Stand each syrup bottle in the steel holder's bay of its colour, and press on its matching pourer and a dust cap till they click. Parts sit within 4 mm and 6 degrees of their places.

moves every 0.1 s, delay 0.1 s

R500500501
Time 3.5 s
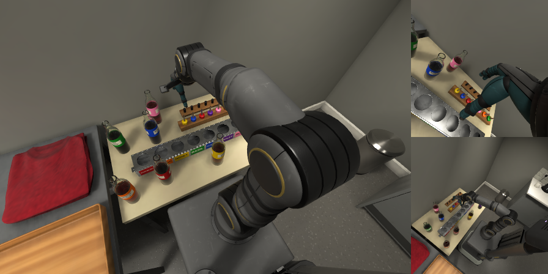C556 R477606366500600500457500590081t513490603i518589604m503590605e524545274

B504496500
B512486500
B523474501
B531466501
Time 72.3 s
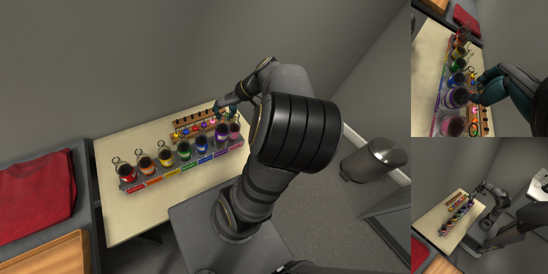C556 R514621356500600500401500517018t513522604i518552605m503553605e524545285

R495506508
R498505504
hold
R500499501
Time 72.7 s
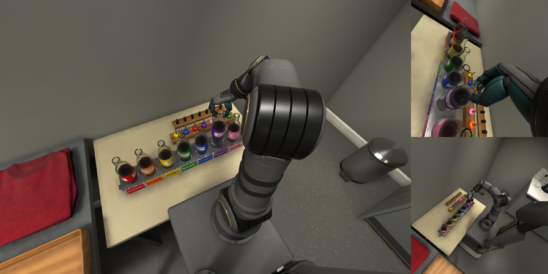C556 R512623358500600500401500517018t513522604i518552605m503553605e523546287

hold
Rt500515496i499490497
hold
R500500500
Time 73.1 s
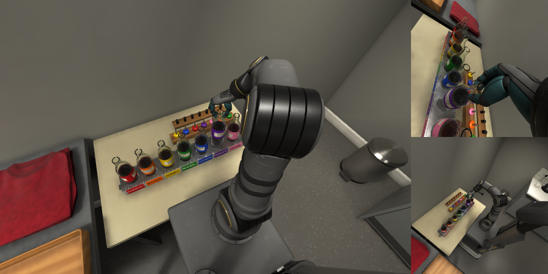C556 R512624359500600500401500517018t513522604i518552605m503553605e523546288

R500501500
R500502500
R499503500
R499504500
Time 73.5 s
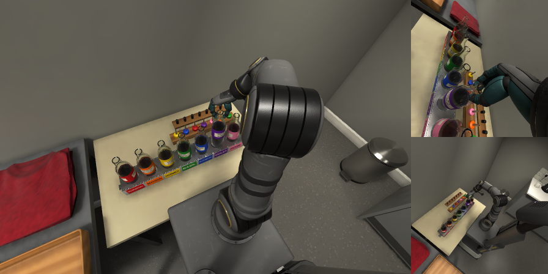C556 R512624359500600500401500517018t512522604i518552605m503553605e522546288

R499506500
R500505500
R500504500
hold
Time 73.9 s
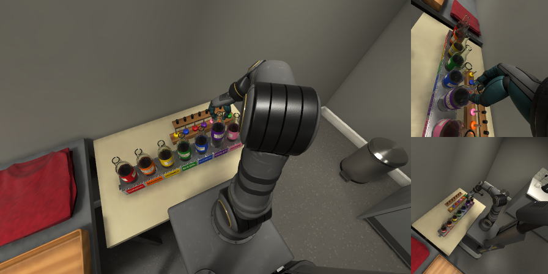C556 R511627358500600500401500517018t512522604i518552605m503553605e522546289

R500500500
hold
hold
hold
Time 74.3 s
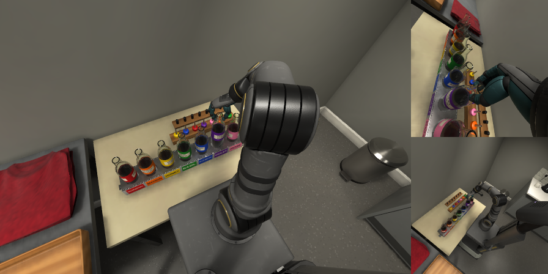C556 R511627358500600500401500517018t512522604i518552605m503553605e522546289

R501504501t501516495m501493497
R501510501
R501516501
R500518500
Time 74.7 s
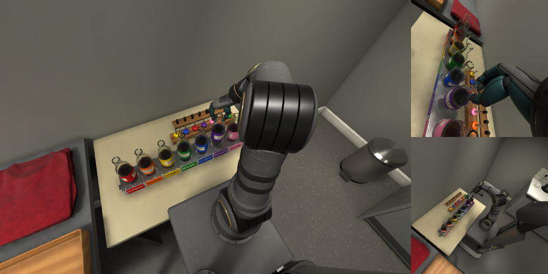C556 R512630358500600500401500517018t512522604i518552605m503553605e521546291

R500516500
R500513500
R500508501
R500505501
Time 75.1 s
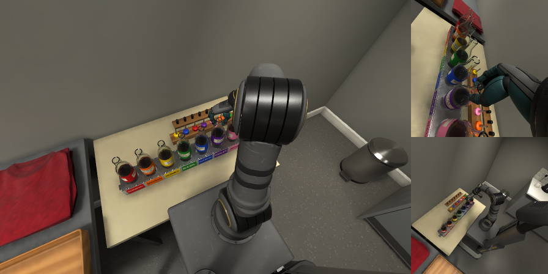C556 R512636358500600500401500517018t512522604i518552605m503553605e520547294

R500502501
hold
hold
R500501500t501508499i499495499m500497499
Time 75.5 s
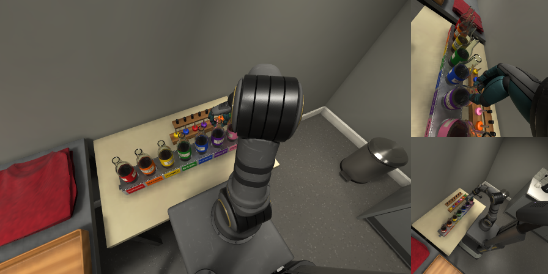C556 R511637359500600500401500517018t512522604i518552605m503553605e520547295

R500500500t500501500i500501500m500500501
Rt500499500m500501500
Rt500499500i500502500m500502500
R500499501t500498500i500502500m500502500
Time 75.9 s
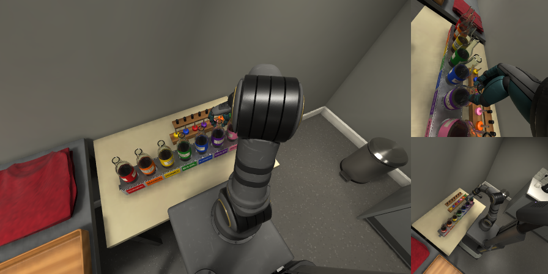C556 R511637359500600500401500517021t512520605i518554606m503554606e520547295

R500497501t500498500i500503500m500503500
R500488501t500492500i500510500m500509500
R499479501t500486500i500514500m500514500
R496468501500499500500t500489500i500513500m500513500
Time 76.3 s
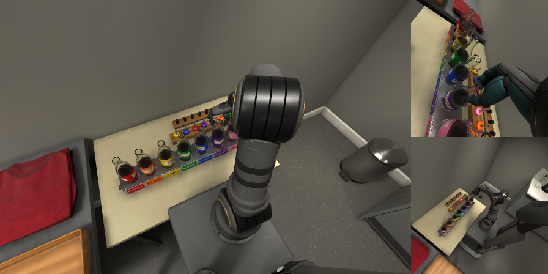C556 R511636359500600500401500517029t512517605i518558606m503558606e520547294

R489465503500497500500t500496500
R474478508500494500500
R460498512500492500500
R450516515500490500500
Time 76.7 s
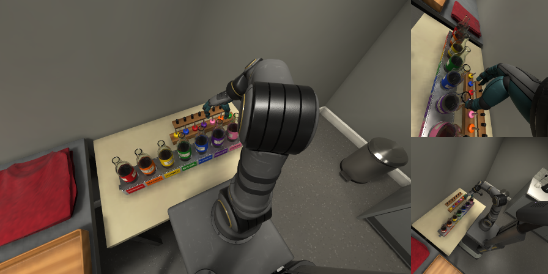C556 R508625360500600500401500514051t512507605i518570606m503571606e521546289

R448524515500488500500
R447528515500487500500e472514532
R448529515500486500500
R448529515500486500500
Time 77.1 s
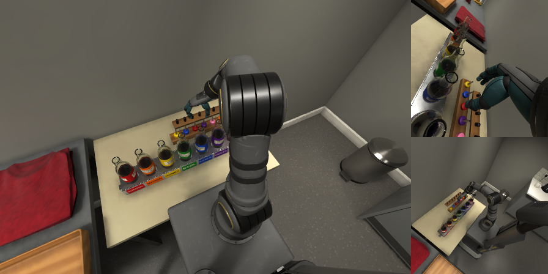C556 R490632365500600500400500500050t512508605i518571606m503571606e514549299

R450529514500487501500
R455533512500488501500
R463537510501490501500
R474538508501492501500
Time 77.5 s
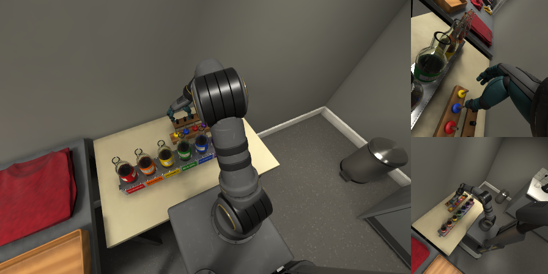C556 R470644370500600499402500481050t512508605i518571606m503571606e502559313

R484535505501494500500
R493529503
R498522501
R500513500
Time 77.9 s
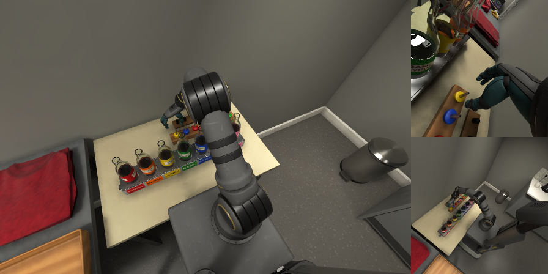C556 R464657372501600500403501474050t512508605i518571606m503571606e499566318

R501505500500500501500
R501501500
hold
hold
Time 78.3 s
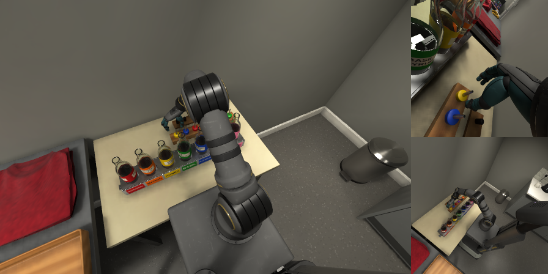C556 R464659372500600500403500474050t512508605i518571606m503571606e499566319

R501512500t500505500i500496500m501495500
R501525500
R501536500i500496500m500494500e492518513
R500535501t500504500i500495500m500494500
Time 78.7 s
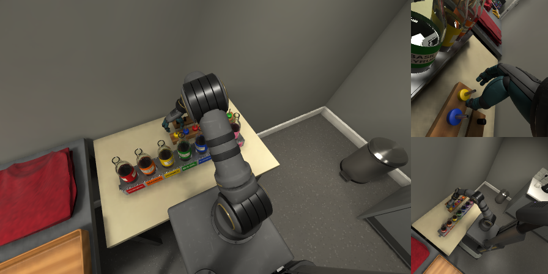C556 R464664372500600500403500474043t512512605i518567606m504567606e498570322

R500526500t500504500i500495500m500494500
R501515500t500504500i500494500m500494500
Rt500505500i500494500m500494500
Rt500505500i500494500m500494500
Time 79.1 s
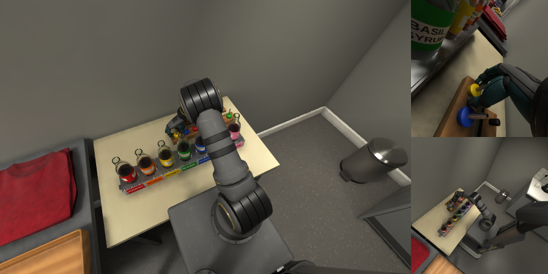C556 R464673372500600500403500474033t512515605i518562606m504560606e496573324

Rt500505500i500494500m500494500
Rt500505500i500494500m500494500
Rt500501499i500493499m500499499
Rt501511497i500494498m500496498
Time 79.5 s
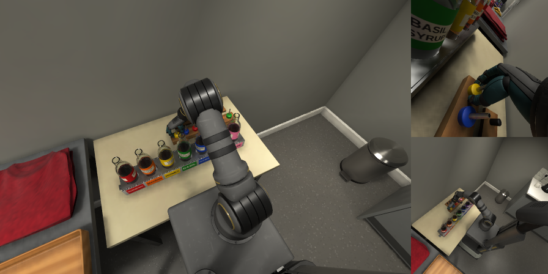C556 R464673372500600500403500474024t513519605i518555606m503554606e496573324

Rt502521494i499489496m500493497
Rt502525492i499487495m500492497
Rt502519494i499489496m500494497
R500499500t502518495i499488496
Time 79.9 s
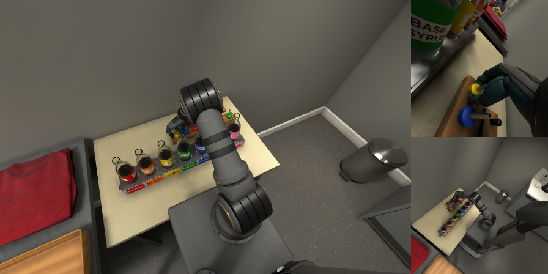C556 R464673372500600500403500474021t513521604i518555605m503554605e496574325

R500493500
R500486500t501518495
R500475500
R500467499
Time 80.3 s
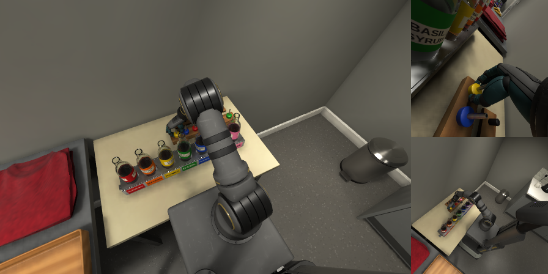C556 R464670372500600500403500474021t513521604i517555605m503554605e497571323

R500457496
R499450491
R498445483
R497444476t501519494i500487496m501493498
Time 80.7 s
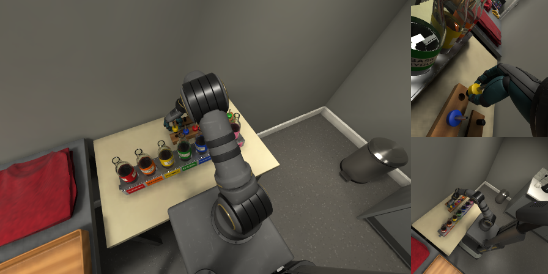C556 R464655370500600500403500474021t513521604i517555605m503554605e500562315

R497447467t502522493i500485495
R496451460t502524492i500484494m501491497
R495456454t502525491i499483494
R494459451
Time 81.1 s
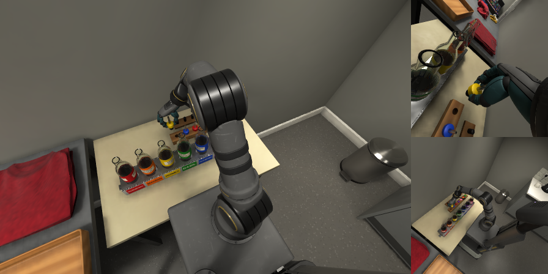C556 R462636358500600501403500474021t512521604i519555605m503554605e507551299

R494463452
R494466455
R495472461
R496479469
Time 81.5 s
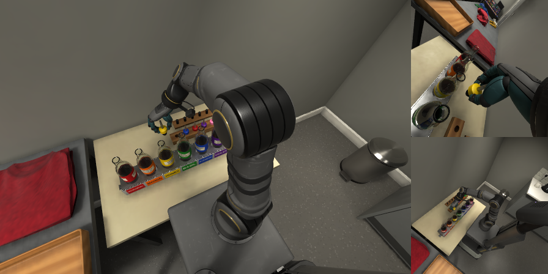C556 R461625342500600501403500474021t512521604i518555605m503554605e516546287

R497492480
R499504491
R500508497
hold
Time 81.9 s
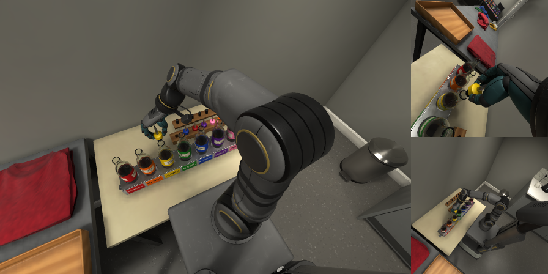C556 R459621333500600500403500474021t512521604i518555605m503554606e521545281

R500501501
hold
Rt504525492
hold
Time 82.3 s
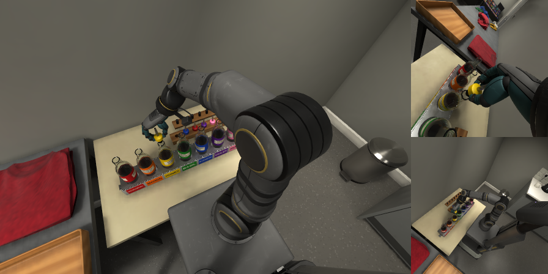C556 R459622333500600500403500474021t512521604i518555605m503554606e521545281

R500502501
R500505501
R500508502
R500509502
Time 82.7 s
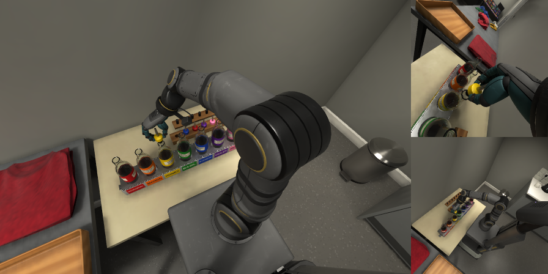C556 R459623333500600500403500474021t513521604i518555605m503554605e520545282

R501511501
R501512500
R501513501
R500513501
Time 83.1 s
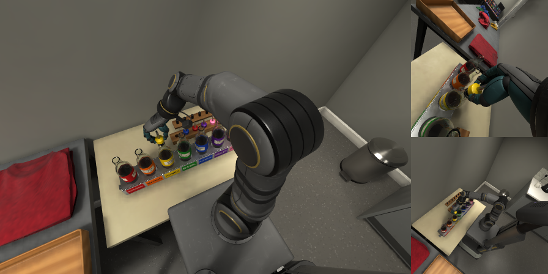C556 R459627334500600500403500474021t513521604i518555605m503554605e519545283

R500513501
R500513500
R500511501
R500513501
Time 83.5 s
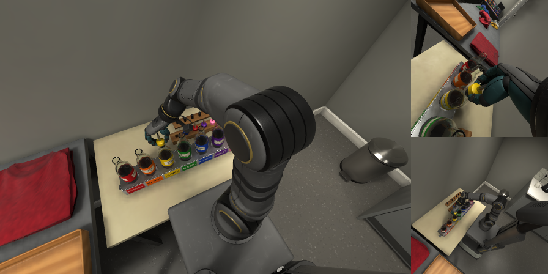C556 R459630334499600500403499474020t513521604i518555605m503554605e517545285

R500513501
R500513500
hold
R500510500
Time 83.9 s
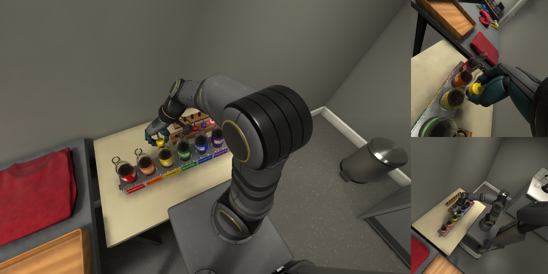C556 R459631334499600501403499474020t513521604i518554605m503553605e517546285

R501504500
R501498500
R501495501
R500492501
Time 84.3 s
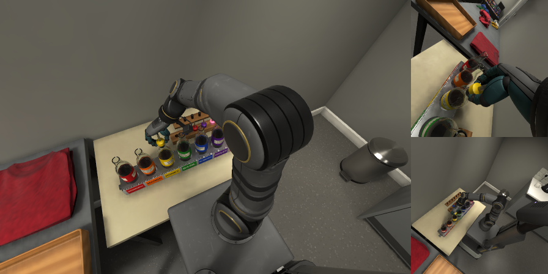C556 R459631334500600500403500474021t513521604i518555605m503553605e517545285

hold
hold
R501497500
hold
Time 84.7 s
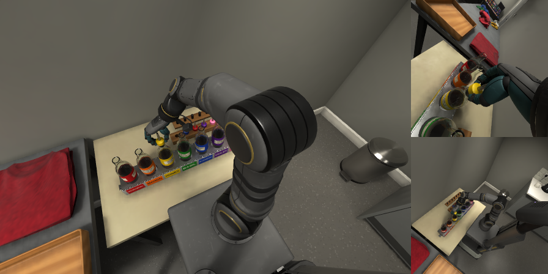C556 R459629334500600500403500474021t513521605i518555605m503554605e518545284

hold
R500501501t501520494i499487496m500493497
R500503501t500507499i500496499m500498499
Rt500499500i500501500m500501500
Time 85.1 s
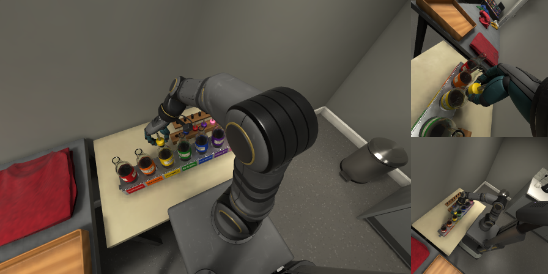C556 R459630334500600500403500474021t513521605i518555605m503554605e518545284

Rt500499500i500501500
Rt500499500i500502500m500502500
R501496500t500498500i500502500m500502500
R501488501t500495500i500505500m500507500
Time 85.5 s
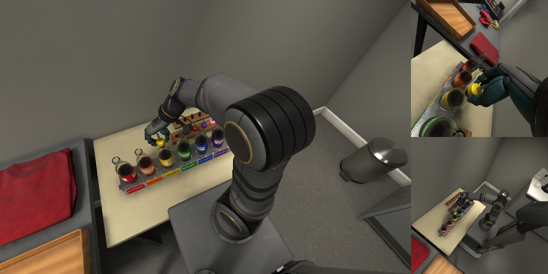C556 R459630334500600500403500474026t513518605i519557606m503556606e518545284

R502480504t500491500i500510500m500512500
R506483517t500491500i499512500m501513500
R512494532500502500500
R517507547500503500500
